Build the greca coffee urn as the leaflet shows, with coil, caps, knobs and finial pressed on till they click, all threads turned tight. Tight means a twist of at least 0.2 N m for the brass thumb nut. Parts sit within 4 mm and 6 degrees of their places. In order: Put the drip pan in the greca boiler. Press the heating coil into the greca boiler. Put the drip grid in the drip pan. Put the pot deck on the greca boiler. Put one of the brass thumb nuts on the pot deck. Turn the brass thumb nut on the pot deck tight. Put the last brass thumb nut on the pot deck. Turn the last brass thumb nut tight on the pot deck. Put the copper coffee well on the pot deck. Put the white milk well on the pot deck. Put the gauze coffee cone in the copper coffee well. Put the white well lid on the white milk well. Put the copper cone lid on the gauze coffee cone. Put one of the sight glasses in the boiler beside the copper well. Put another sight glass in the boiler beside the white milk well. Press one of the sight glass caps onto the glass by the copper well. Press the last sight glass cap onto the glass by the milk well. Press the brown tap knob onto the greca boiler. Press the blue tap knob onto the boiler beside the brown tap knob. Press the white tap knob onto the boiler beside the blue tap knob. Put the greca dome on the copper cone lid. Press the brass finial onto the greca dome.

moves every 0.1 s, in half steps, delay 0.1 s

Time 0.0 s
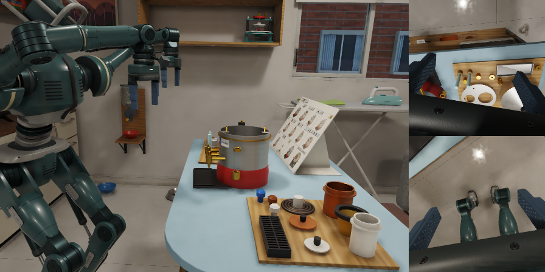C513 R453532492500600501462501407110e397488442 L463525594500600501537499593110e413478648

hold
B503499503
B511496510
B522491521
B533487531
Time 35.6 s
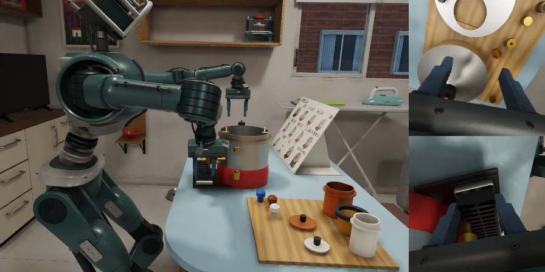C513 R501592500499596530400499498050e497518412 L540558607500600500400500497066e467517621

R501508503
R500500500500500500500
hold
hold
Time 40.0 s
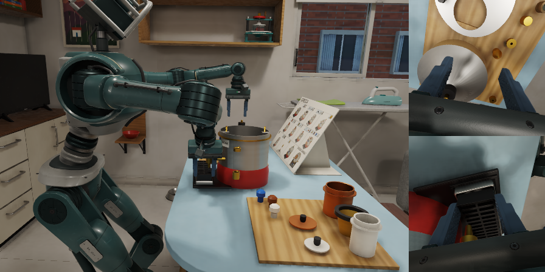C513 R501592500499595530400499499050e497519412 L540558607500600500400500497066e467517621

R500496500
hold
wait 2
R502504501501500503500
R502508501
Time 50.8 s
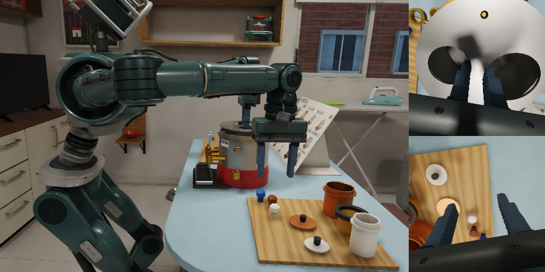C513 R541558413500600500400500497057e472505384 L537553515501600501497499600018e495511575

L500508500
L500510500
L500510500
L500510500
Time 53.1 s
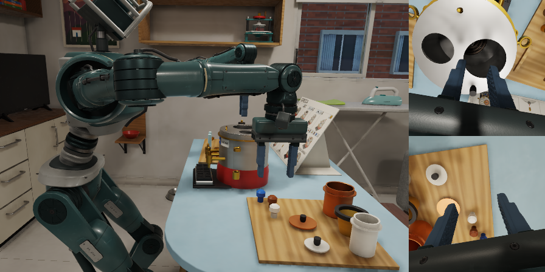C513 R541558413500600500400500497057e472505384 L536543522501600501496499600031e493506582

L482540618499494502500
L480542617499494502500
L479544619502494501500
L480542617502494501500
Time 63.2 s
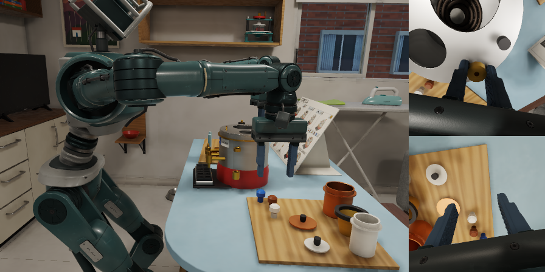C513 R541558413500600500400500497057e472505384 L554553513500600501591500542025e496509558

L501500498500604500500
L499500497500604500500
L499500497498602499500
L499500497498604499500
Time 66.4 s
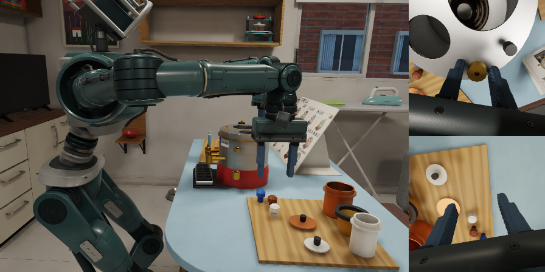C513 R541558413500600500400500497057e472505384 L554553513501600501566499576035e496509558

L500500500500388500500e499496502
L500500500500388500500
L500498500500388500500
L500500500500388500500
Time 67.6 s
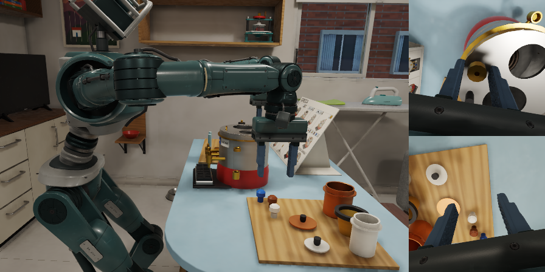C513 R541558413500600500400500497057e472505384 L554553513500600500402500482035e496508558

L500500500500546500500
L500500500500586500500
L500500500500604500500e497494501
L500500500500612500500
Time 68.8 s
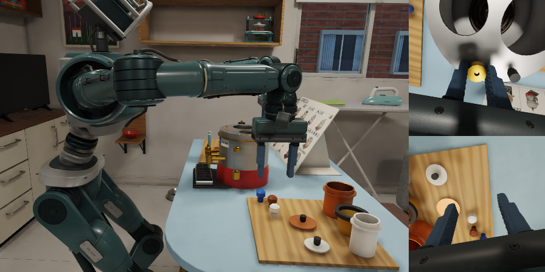C513 R541558413500600500400500497057e472505384 L554553513500600501512499599025e496509558

L501500498500612500500e499494497
L501500498500612500500
L500500500500612500500
L500498500498614499500
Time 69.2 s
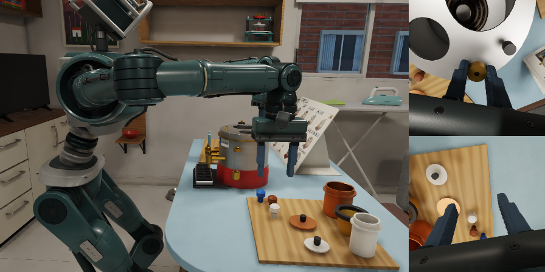C513 R541558413500600500400500497057e472505384 L554553513500600501582499558025e496508558

L500498500498612499500
L501498498500612500500e499494497
L501498498500612500500
L501498498498612499500
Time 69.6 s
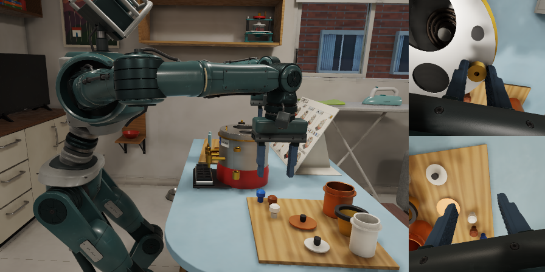C513 R541558413500600500400500497057e472505384 L554553513500600501598500478025e496509558

L500498500498612499500
L500498500499612497500
L500498500501612498500e500494500
L498498499500612500500
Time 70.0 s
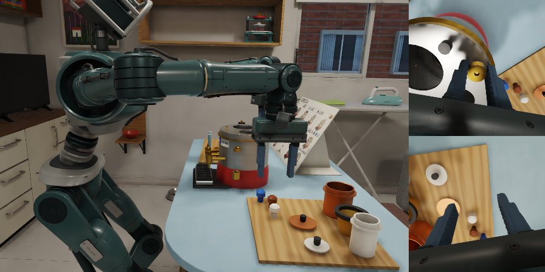C513 R541559413500600500400500497057e472505384 L554553513500600501549500413025e496509558

L498498499500610500500
L498498499500596500500
L500498500500580500500
L500498500500546500500
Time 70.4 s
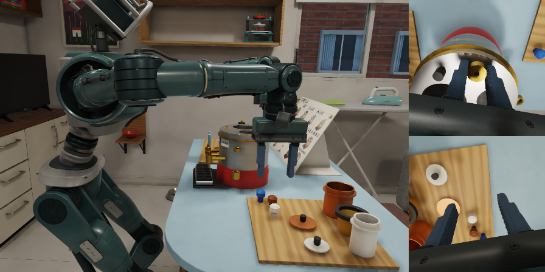C513 R541558413500600500400500497057e472505384 L554553513500600501472501404025e496509558

L500498500500516500500
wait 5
L500496500
hold
hold
L500496500500468500510
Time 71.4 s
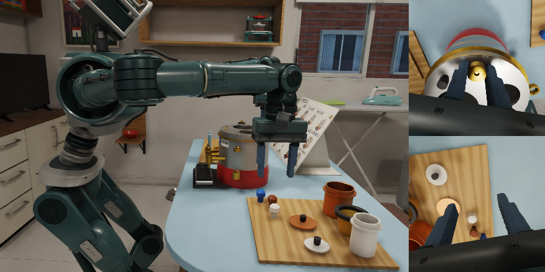C513 R541558413500600500400500497057e472505384 L554553513500600501453501412025e496509558

L500496500500434500500e496492503
L498498499500410500500
L500500500500396500500
L500502500500390500500
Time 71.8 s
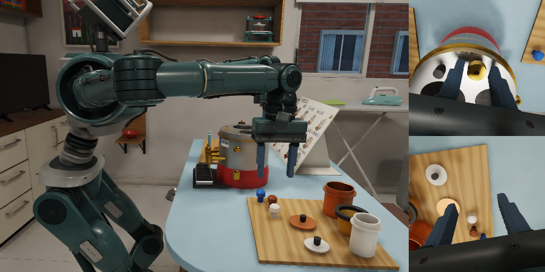C513 R541559413500600500400500497057e472505384 L554552513500600501484501401035e496508558

L500502500500388500500
L500500500500388500500e501496498
L500500500499388502500
L500500500500388500500
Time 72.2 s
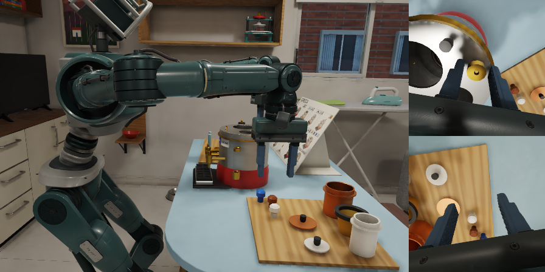C513 R541558413500600500400500497057e472505384 L554553513501600501569500428035e496508558

L500502500500390500500
L498500499500390500500e498494504
L499500502500390500500
L500498500500388500500
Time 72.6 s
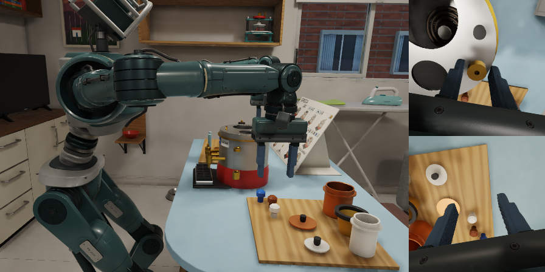C513 R541558413500600500400500497057e472505384 L554553512500600501600500492035e496508558

L500500500499388502500
L500500500499388502500
L500500500500390500500e499494502
L500500500500388500500
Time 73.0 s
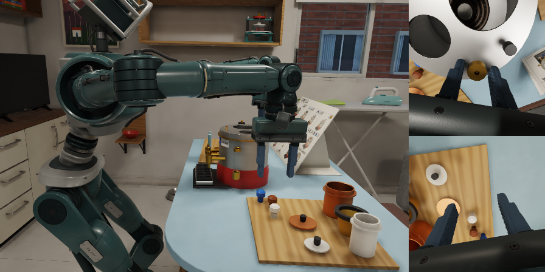C513 R541558413500600500400500497057e472505384 L554552513500600501565500576035e496509558

L500500500500388500500
L500502500499388502500
L500500500500390500500
L500498500500390500500
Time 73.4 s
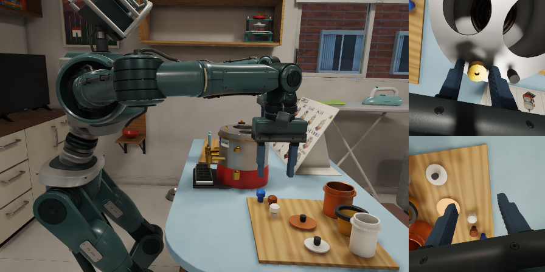C513 R541558413500600500400500497057e472505384 L554553513500600500487500599035e496508558

L500500500500390500500e499496502
L500500500500388500500
L500500500500388500500
L500500500499388502500
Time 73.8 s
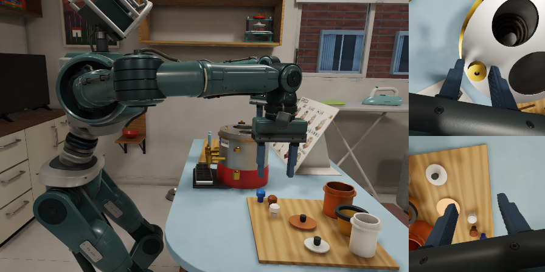C513 R541558413500600500400500497057e472505384 L554553513500600501418500558035e496508558

L500500500499390502500e501496498
L500500500500404500500
L500500500500426500485
L500500500500486500500
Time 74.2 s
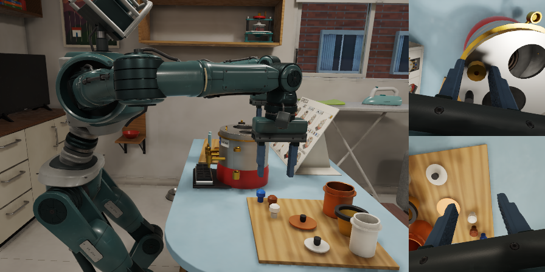C513 R541558413500600500400500497057e472505384 L554552513500600500402500482035e496508558

L500500500500548500500
L500500500500586500500
L500500500500604500500
L500500500501612498500e499494502
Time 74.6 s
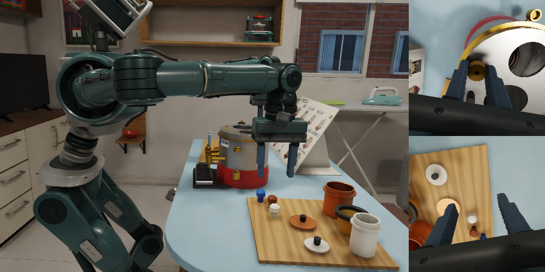C513 R541558413500600500400500497057e472505384 L554553513500600500400500503025e496509558

L500500500501612498500
L500500500500612500500
L500500500500612500500
L500500500500612500500
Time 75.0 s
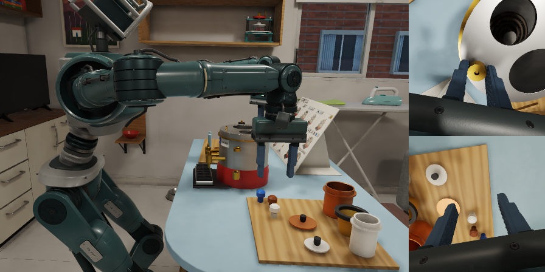C513 R541558413500600500400500497057e472505384 L554553513500600501435499576025e496508558

L500500500500610500500e500494500
L500500500500610500500
L500500500500612500500
L500500500500612500500
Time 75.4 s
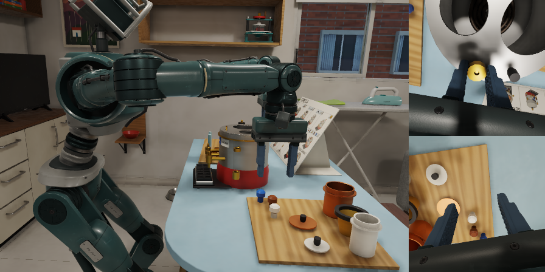C513 R541558413500600500400500497057e472505384 L554553513500600501512499599025e496508558

L500500500500612500500
L500500500500612500500e500496500
L500500500500610500500
L500500500500612500500
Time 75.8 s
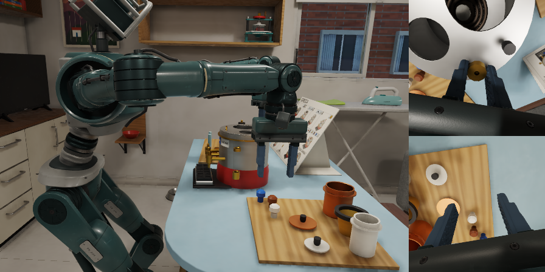C513 R541558413500600500400500497057e472505384 L554553513500600501582499557025e496508558

L500498500500612500500
L500498500500610500500e500496500
L500498500500610500500
L500498500500612500500
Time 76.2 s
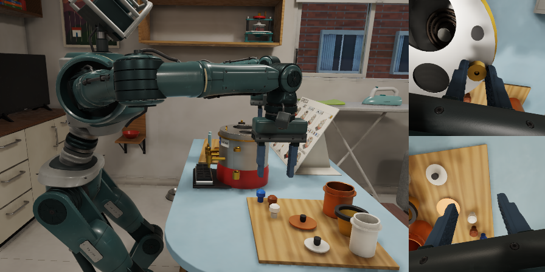C513 R541558413500600500400500497057e472505384 L554553513500600501598500478025e496508558

L498498499500612500500
L498498499500612500500e499496502
L498498499500612500500
L498498499500612500500
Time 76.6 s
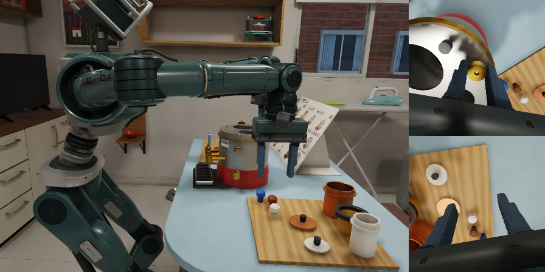C513 R541559413500600500400500497057e472505384 L554553513500600501549501413025e496508558

L498498499500610500500
L498498499500598500500
L498498499500580500500e500494500
L500498500500546500500
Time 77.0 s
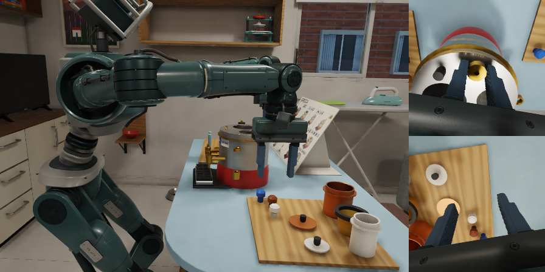C513 R541558413500600500400500497057e472505384 L554553513500600501472501404025e496509558

hold
hold
L498498499500500500500
hold
hold
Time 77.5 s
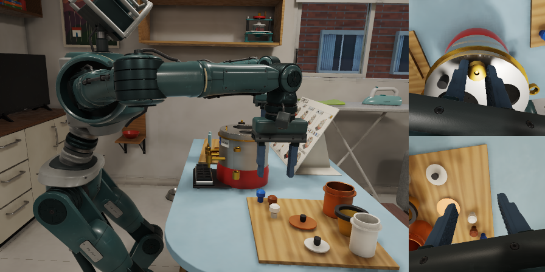C513 R541558413500600500400500497057e472505384 L554553513500600501453501412025e496508558

L500498500500468500510
L500498500500434500509
L500498500500410500500
L500502500500396500500e499498502
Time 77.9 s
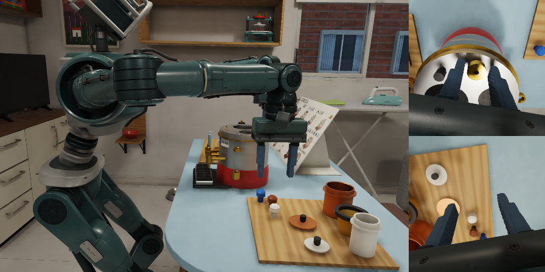C513 R541558413500600500400500497057e472505384 L554552513501600501484501401034e496508558

L500502500500390500500
L500500500500388500500
L500500500499390502500
L500500500499390502500e497496501
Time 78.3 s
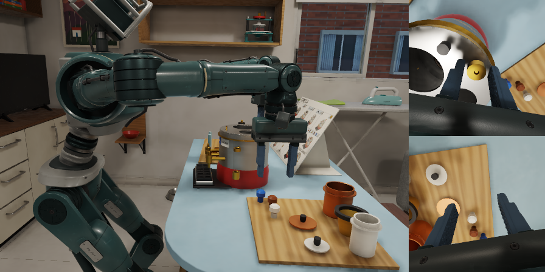C513 R541558413500600500400500497057e472505384 L554553513501600501561500421034e496508558

L499500502500390500500
L499498502502388501500
L500500500500388500500
L501502498500390500500
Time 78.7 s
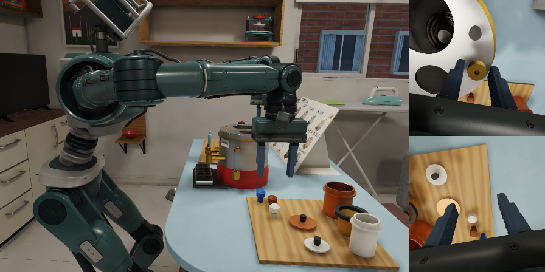C513 R541558413500600500400500497057e472506384 L554552513500600501600500493034e496508558

L500500500500390500500e499496502
L498500499500390500500
L500500500500388500500
L500502500499388502500
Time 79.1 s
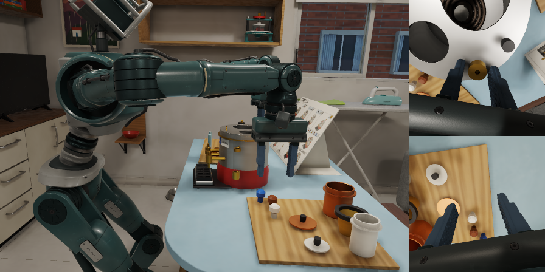C513 R541558413500600500400500497057e472505384 L554553513501600501573499568034e496508558

L500500500499388502500e497496501
L500500500500390500500
L502498501500388500500
L500500500500388500500
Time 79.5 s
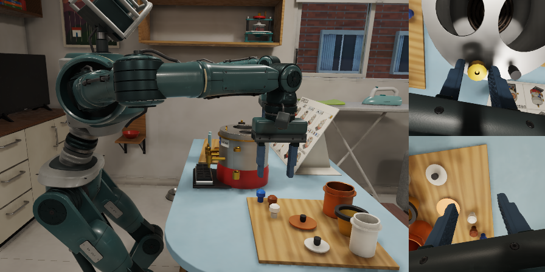C513 R541558413500600500400500497057e472506384 L554553513500600501498499600034e496508558

L500500500500390500500
L500500500500390500500e499494502
L500500500499388502500
L500500500500386500500
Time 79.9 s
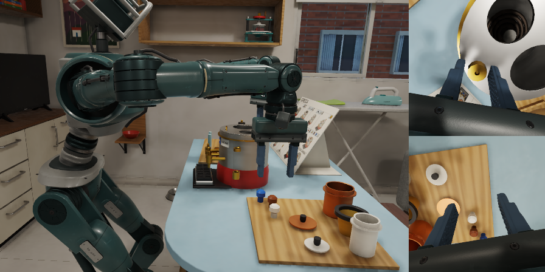C513 R541558413500600500400500497057e472506384 L554553513500600501425500566034e496508558

L500500500500388500500
L500500500500392500500
L500500500500402500500
L500500500500426500486
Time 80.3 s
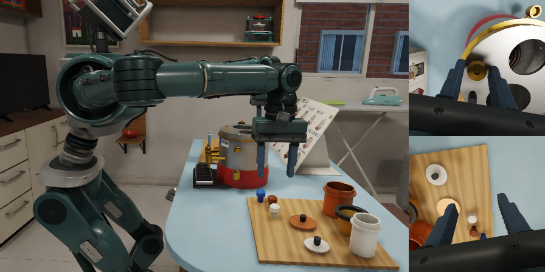C513 R541558413500600500400500497057e472506384 L554553513500600501400500490034e496509558

L500500500500486500500e499494502
L500500500500548500500
L500500500500586500500
L500500500500604500500
